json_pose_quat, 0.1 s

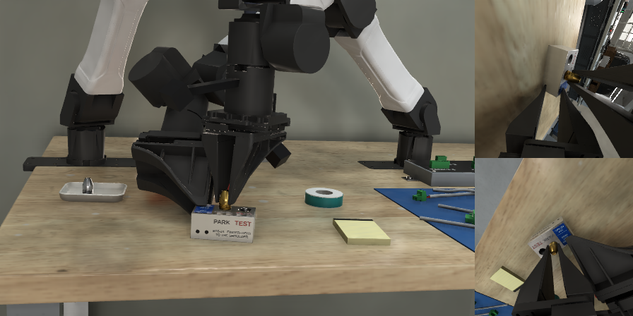R 442 -128 48, 2 -1 -100, -62 -78 0, 13. L 418 -151 25, 82 -22 -53, 51 -15 85, 25. Camera 1105 -252 226, -96 20 -20, 19 98 5
{"right": {"position": [0.442, -0.128, 0.048], "rotation": [0.003, 0.944, -0.328, 0.012], "gripper": 0.013}, "left": {"position": [0.418, -0.151, 0.025], "rotation": [0.381, 0.698, 0.527, 0.299], "gripper": 0.025}}

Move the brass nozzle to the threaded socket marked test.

{"right": {"position": [0.443, -0.128, 0.056], "rotation": [0.000, 0.948, -0.318, 0.015], "gripper": 0.011}, "left": {"rotation": [0.380, 0.699, 0.527, 0.299], "gripper": 0.024}}
